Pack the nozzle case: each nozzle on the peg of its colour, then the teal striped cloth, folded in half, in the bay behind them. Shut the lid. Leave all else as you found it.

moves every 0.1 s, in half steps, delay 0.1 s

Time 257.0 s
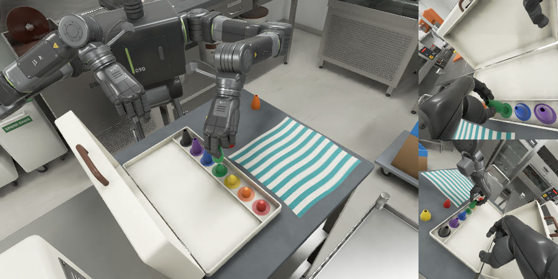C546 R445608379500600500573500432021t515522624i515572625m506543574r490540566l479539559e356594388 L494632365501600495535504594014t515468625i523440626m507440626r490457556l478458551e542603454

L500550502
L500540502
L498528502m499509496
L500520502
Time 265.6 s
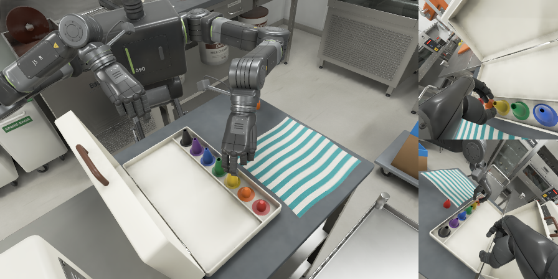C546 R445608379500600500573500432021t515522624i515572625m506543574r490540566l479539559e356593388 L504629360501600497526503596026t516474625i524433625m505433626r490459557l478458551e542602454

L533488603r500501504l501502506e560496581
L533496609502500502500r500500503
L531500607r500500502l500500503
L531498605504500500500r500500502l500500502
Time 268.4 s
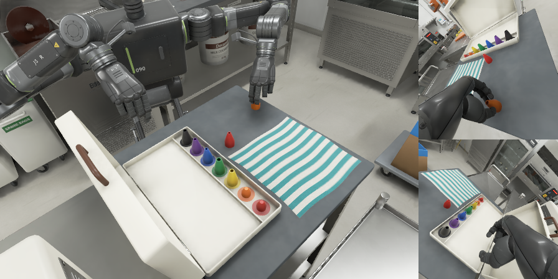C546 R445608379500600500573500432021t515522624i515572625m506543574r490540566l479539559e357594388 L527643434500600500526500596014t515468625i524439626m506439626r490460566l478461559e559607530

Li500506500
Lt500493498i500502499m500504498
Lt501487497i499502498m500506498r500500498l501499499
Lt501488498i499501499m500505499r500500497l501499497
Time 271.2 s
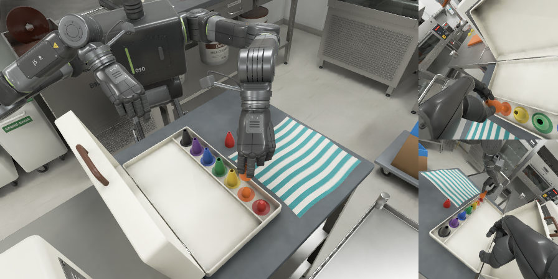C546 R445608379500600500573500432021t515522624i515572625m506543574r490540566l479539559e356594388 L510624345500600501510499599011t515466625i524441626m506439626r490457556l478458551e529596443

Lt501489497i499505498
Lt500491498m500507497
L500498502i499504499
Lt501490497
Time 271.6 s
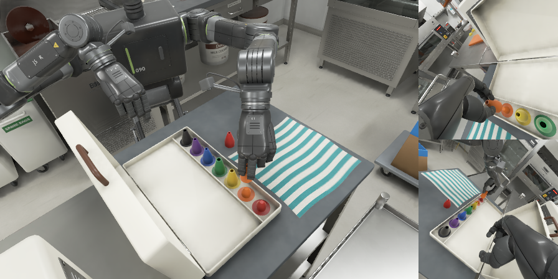C546 R445608379500600500573500432021t515522624i515572625m506543574r490540566l479539559e356594388 L510624345500600501509499600012t515467625i524441625m507439626r490457556l478458551e529596443

L500508502498500502500
L502528504494500504500
L502546506492500506500
L504554506
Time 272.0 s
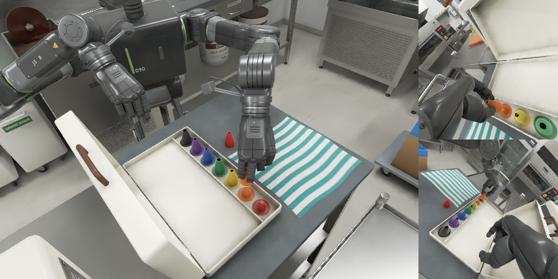C546 R445608379500600500573500432021t515522624i515572625m506543574r490540566l479539559e356594388 L510629345498600497509503600012t515467625i524441626m507439626r490457556l478458551e532600445

L502552504498500502500
L498546502498500502500
L498534502
L500524502
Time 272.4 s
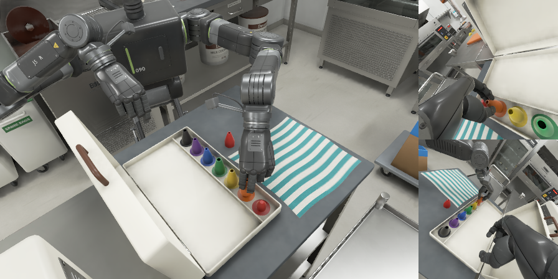C546 R445608379500600500573500432021t515522624i515572625m506543574r490540566l479539559e356594388 L510640345496600496509504599012t515467625i524441626m507439626r490457556l478458551e534606446

L500514502e500500500
Le498498496
hold
hold
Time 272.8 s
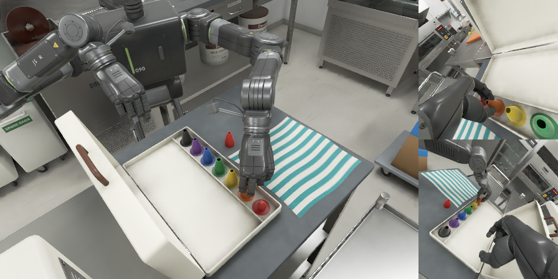C546 R445608379500600500573500432021t515522624i515572625m506543574r490540566l479539559e356593388 L510641345496600496509504599012t515467625i524441626m507439626r490457556l478458551e535607446

hold
L500496502t500495499i499502499m500503499
L500492502t500499500i500500501m500500501
L500484502t500501500i500499500m500499500
L498472504t500501500i500498500m500498500
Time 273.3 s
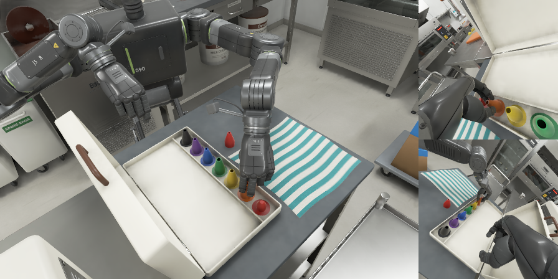C546 R445608379500600500573500432021t515522624i515572625m506543574r490540566l479539559e356594388 L510641345496600496509504599014t515468625i524440626m507438627r490457556l478458551e534606446

L496450510t500502500i500498499m500498499
L495434520t500503500i500497500m500497500
L492442550502496498500t500507499i500492500m500493499r500502503l500501501
L486466583504492498500t500511499i500488500m500490499r500503504l501503503e544478546
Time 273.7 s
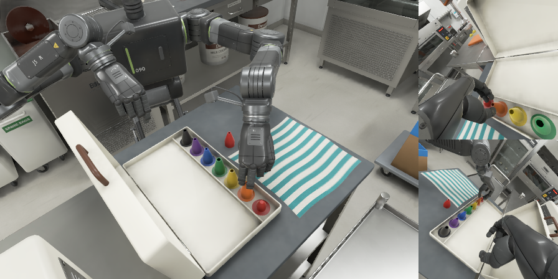C546 R445608379500600500573500432021t515522624i515572625m506543574r490540566l479539559e356593388 L509629350497600496508504600021t515471625i524436626m507434626r490457556l478458551e537601449

L483484601504490498500r500502507l501502505e553486560
L481494605504488498500t500505500i500495500l500501503e549492562
L481500607504488498500r500501503l500500502e543498558
L481500607504488498500r500500502l500500502e539498558
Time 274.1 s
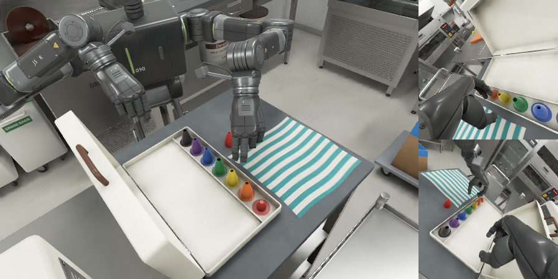C546 R445608379500600500573500432021t515522624i515572625m506543574r490540566l479539559e356594388 L506627371499600498500502600038t515480625i524427626m507426625r490460563l478461556e547599462

L481504603504490498500r500500502e532496555
L480512595504490500500r500500502e526498549
L485528567504492500500r500500502l501500502
L492540538
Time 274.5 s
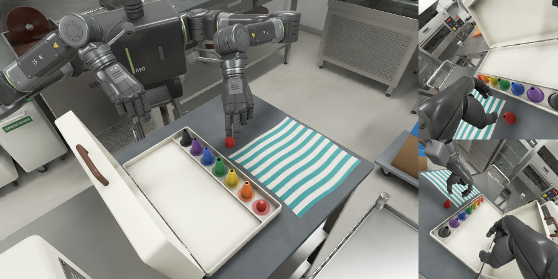C546 R445608379500600500573500432021t515522624i515572625m506543574r490540566l479539559e356593388 L503629389500600499493501600038t515480625i524427626m507426625r490460565l478461558e553599472

L497532516504498500500
Ll500500501
hold
hold
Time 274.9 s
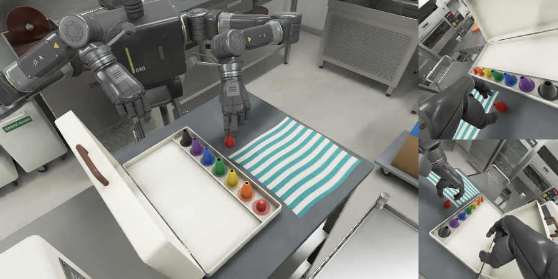C546 R445608379500600500573500432021t515522624i515572625m506543574r490540566l479539559e356594388 L502635392500600500492500600038t515480625i524427626m507426625r490460566l479461559e554601473

L498516502t500497500i500504500m500503500
L498534500t500494500i500506500m500505500
L498540500i500506500m500505500
L498532500t500495500i500506500m500505500
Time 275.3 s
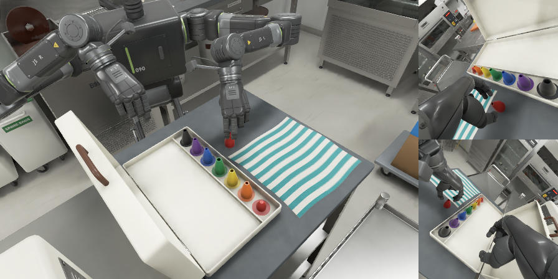C546 R445608379500600500573500432021t515522624i515572625m506543574r490540566l479539559e356594388 L502639391500600501492499600031t515476625i524431626m507430625r490460566l479461560e554604473

L498518502t500495500i500506500m500505500
Lt500495500i500506500m500505500
Lt500495500i500507500m500505500
Lt500495500i500507500m500505500
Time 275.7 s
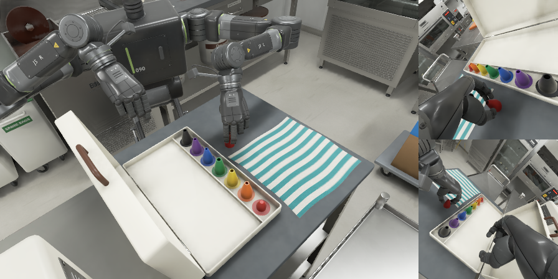C546 R445608379500600500573500432021t515522624i515572625m506543574r490540566l479539559e356594388 L502643392500600501492499600018t515470625i524438626m507436625r490460566l479461560e554605473

Lt500495500i500507500m500505500
Lt500500499i499502499m500506500
Lt500496499i499504499m499502499
L500498502t501491497i499505498m499502498r500500498l500500499
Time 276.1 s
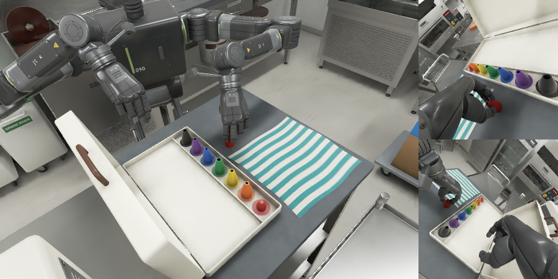C546 R445608379500600500573500432021t515522624i515572625m506543574r490540566l479539559e356594388 L502643391500600501492500600013t515470625i524443626m507440626r490460566l479461560e554605473

Lt501486496i499506498m499502498r500500497l501500497
Lt501489497i499504498
L498494502i499505498r500500497
L498480502m500504498r500500497l501500497
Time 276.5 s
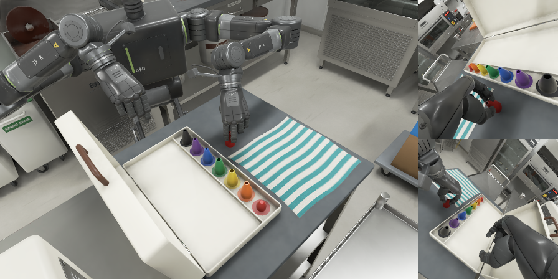C546 R445608379500600500573500432021t515522624i515572625m506543574r490540566l479539559e356594388 L502643392500600501492499600011t515467624i524443626m506439625r490460563l479461557e554605473

L498460500
L500434498r500500497
L504420490m500503499r500500497l500500498e489458486
L510424463500496500500
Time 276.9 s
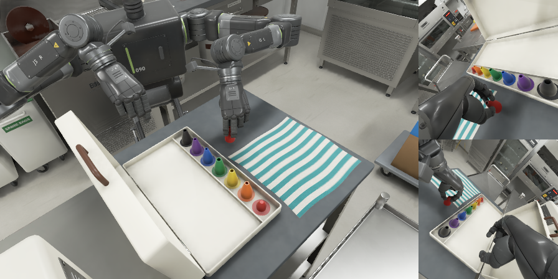C546 R445608379500600500573500432021t515522624i515572625m506543574r490540566l479539559e356594388 L502631390500600500492500600011t515467624i525443626m506440625r490460560l479461554e553600471

L517444435500494500500
L524470415500492500500r500499499l500499499
L530488403498490500500t502490497i498506498m500504498r500499499
L530498401498490500500t502489497i498507498m500505498l500499499e459496444
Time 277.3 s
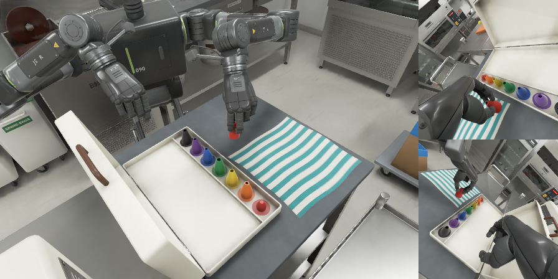C546 R445608379500600500573500432021t515522624i515572625m506543574r490540566l479539559e356594388 L507623373500600501486499599011t515467624i525443626m506440625r490460558l479460552e547596461

L530498403498492498500t502488497r499499499l500499499e453494442
L530496401498492498500e445492440
L530500401498490498500r500499499l500499499
L530498403496490498500r500499499
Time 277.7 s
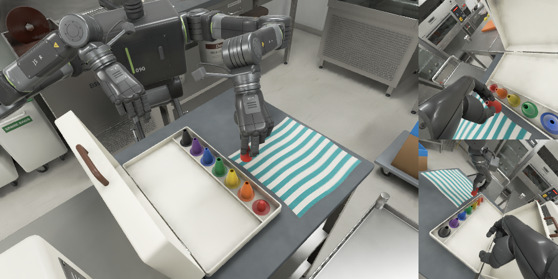C546 R445608379500600500573500432021t515522624i515572625m506543574r490540566l479539559e356593388 L513623355500600501481499598010t515467624i524443626m506440625r490459557l478459552e535594448

L528498411496492500500
L523498427496494500500
L518500449498494498500
L511498473
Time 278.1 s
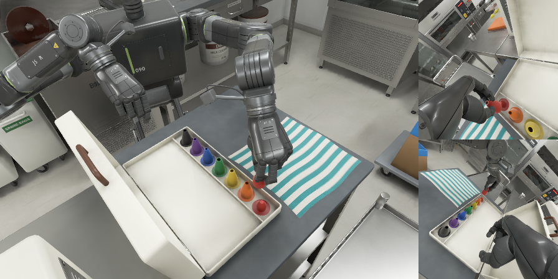C546 R445608379500600500573500432021t515522624i515572625m506543574r490540566l479539559e356593388 L518623338499600501476499597010t515467624i524443626m506440625r490458556l478458551e519593437

hold
hold
hold
hold
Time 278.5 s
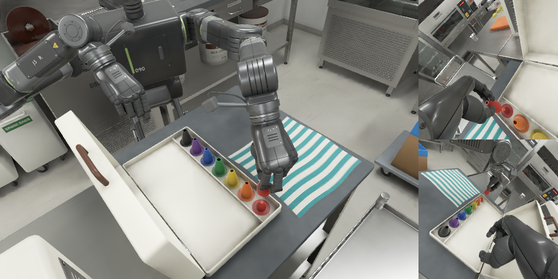C546 R445608379500600500573500432021t515522624i515572625m506543574r490540566l479539559e356593388 L519623335500600500475500597010t515467624i524443626m506440625r490458556l478458551e516593435

hold
hold
L500500504
hold
L500498504
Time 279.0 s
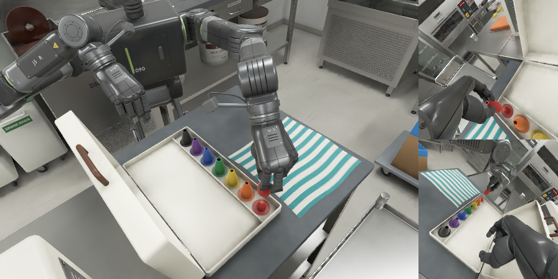C546 R445608379500600500573500432021t515522624i515572625m506543574r490540566l479539559e356593388 L519624335500600500475500597010t515467624i524443626m506440625r490458556l478458551e517593436

hold
hold
L500518504498500506500
L500540504498500510500
L502554504498500510500i498508497r500499499
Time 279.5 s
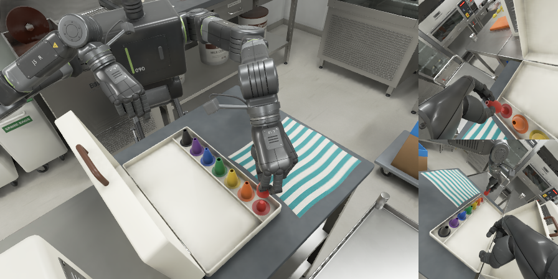C546 R445608379500600500573500432021t515522624i515572625m506543574r490540566l479539559e356593388 L518628335496600500475500597010t515467624i524443626m506440625r490458556l478458551e519596436

L502552504498500506500
L500548504
L498538502
L500530504
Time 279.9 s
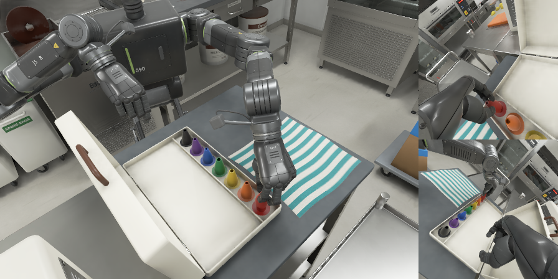C546 R445608379500600500573500432021t515522624i515572625m506543574r490540566l479539559e356593388 L518639335494600499475499597010t515467624i524444626m506440625r490457556l478458551e522603437

L500520504
hold
hold
hold
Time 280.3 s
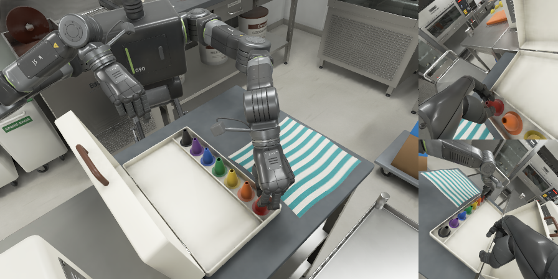C546 R445608379500600500573500432021t515522624i515572625m506543574r490540566l479539559e356593388 L519641335494600499475500597010t515467624i524444626m506440625r490457556l478458551e523604438

L500498502
hold
R514502507498492500500t500494500i500506500 L500496502t501494498i499504498m500502499
R541510516496480500500t500489500i500511500 L498494504t500499500i500501500m500501500e498492498
R563516523494470500500t500484500i500516500 L500488504t500501500i500499500m500499500
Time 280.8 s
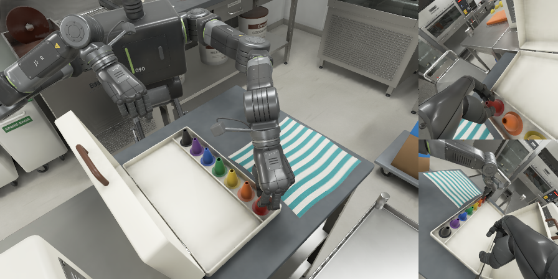C546 R449609380500600499577499436028t515517624i515577625m506543574r490540566l479539559e359594387 L518641335494600499475499597011t514468625i524443626m506439625r490457556l478458551e523604437

R575520527494464500500t500485500i500514500 L502478504t500501500i500498500m500498500
R579520526494462500500 L502462506t500502500i500497500m500497500
R579520526492462500500 L504440510t500503500i500497500m500497500
R577520529492462498500 L515434519500508500500t501508500i500489500m500492500r500500503l500500502
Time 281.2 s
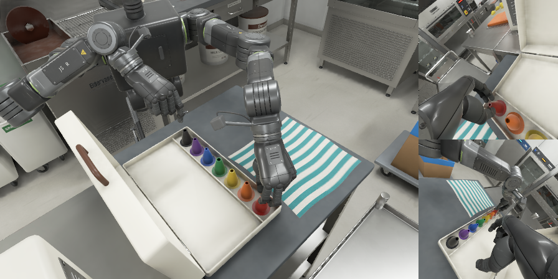C546 R465614385500600494591498459049t515503624i515591625m506543574r490540566l479539559e372597385 L519634336494600499475500597017t514470625i524440626m506436625r490457556l478458551e522600438

R577520529492462498500 L529448533500522500500t501512500i499485500m500487500r500501504l500501503
R577520527494462498500 L540472542500532498500t501515500i499482500m500483500r500502507l501502506
R577522527494462500500e562510503 L544488546498534498500t500515500i500483500m500484500
R577520527492462500500 L546496548498534498500m500491500r500500504l500500503
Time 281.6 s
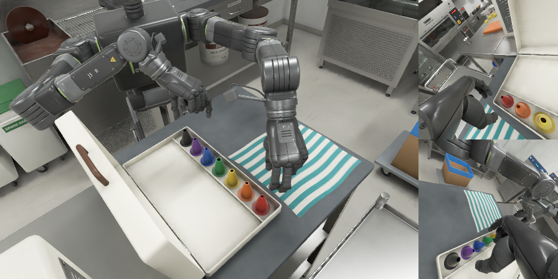C546 R482619390502599490599497487050t515502624i515591625m506543574r490540566l479539559e385600385 L527627343495600499494500600050t515485625i524421626m506419625r490459562l479460556e530599443

R575518527492464498500 L546500550500536498500r500500502l500500502e540508534
R575520527494464498500 L544498550500536498500r500500502l500500502
R573522525494462498500 L542498548500536498500l501501502
R575524523492462498500 L542500548500536498500r500500502
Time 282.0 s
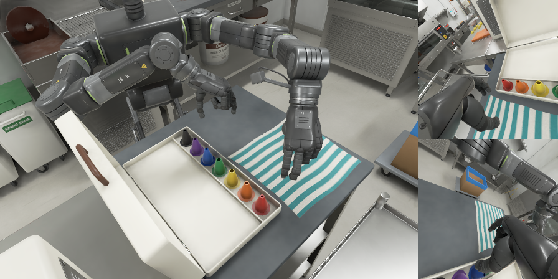C546 R499624395505599486599497515050t515502624i515591625m506543574r490540566l479539559e400602387 L537627353497600500520501598060t515491625i524416626m506416625r490459565l479461559e539601451

R573526517492462498500 L542500548500534498500r500501501
R573532513492462500500e571508531 L542502548500536496500
R570536507494462498500e563494531 L542506546500536496500
R568540499494464498500e566486537 L536518540500534498500
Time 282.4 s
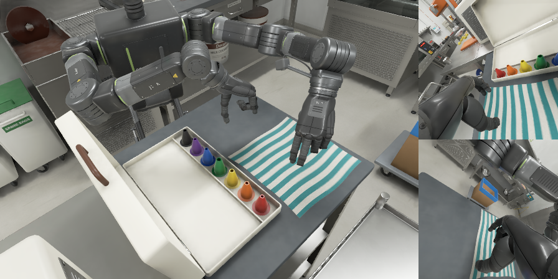C546 R517632397510598483590499545050t515502624i515591625m506543574r490540566l479539559e415603393 L548629364499600500548500588060t515491625i524415626m506416625r490460566l479461559e542602455

R566546491494468498500e570488545 L525532531500532498500
R562546489494478498500e568490549 L513530517500524498500
R553542488496490498500e566502551 L502516510
R536528488
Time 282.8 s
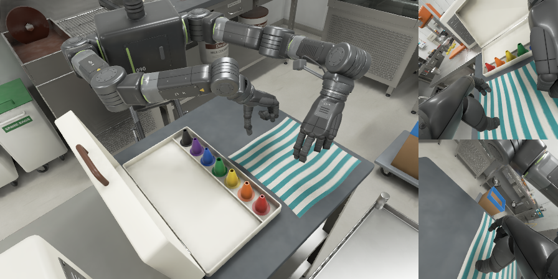C546 R530642395512598482583500556050t515502624i515591625m506543574r490540566l479539559e429602403 L551634367499600500559500581060t515491625i524415626m506416625r490460566l479461559e543605455

R514512495
L496498502500500500500
L496498500
hold
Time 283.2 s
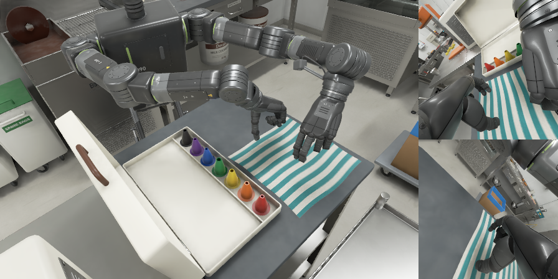C546 R531643394512598482583500556050t515502624i515591625m506543574r490540566l479539559e432603406 L551634367499600500559500581060t515491625i524415626m506416625r490460566l479461559e543604455

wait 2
R496496502
R494494502 L494494502
R492494502
hold
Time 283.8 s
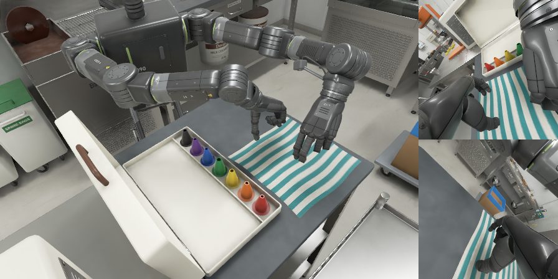C546 R531642394512597482583500556050t515502624i515591625m506543574r490540566l479539559e431603405 L551634367499600500559500581060t515491625i524415626m506416625r490460566l479461559e543604455

hold
hold
Li499500500
Lt500503500i498496500m500508498
Lt500510500i496488500m499522487
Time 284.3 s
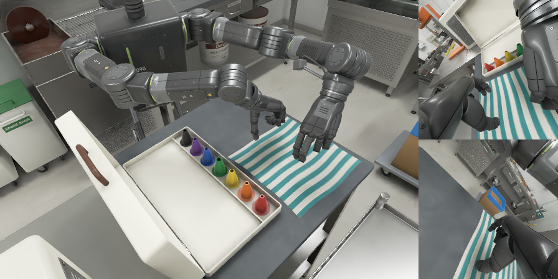C546 R531642394512597482583500556050t515502624i515591625m506543574r490540566l479539559e431603405 L551634367499600500559500581060t515491625i523415626m506417625r490460566l479461559e543604455

Lt500517499i494482499m499538465
Lt500518498i493484498m500532458
Li495491498m501517468
hold
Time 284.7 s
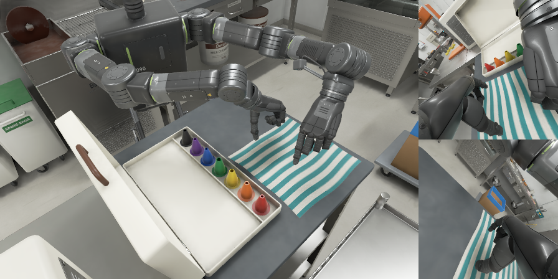C546 R531642394512597482583500556050t515502624i515591625m506543574r490540566l479539559e431603405 L551634367499600500559500581070t515511623i516395624m506456581r490460566l479461559e543604455

Lm501502493
Lm500500495
hold
Lm500499498
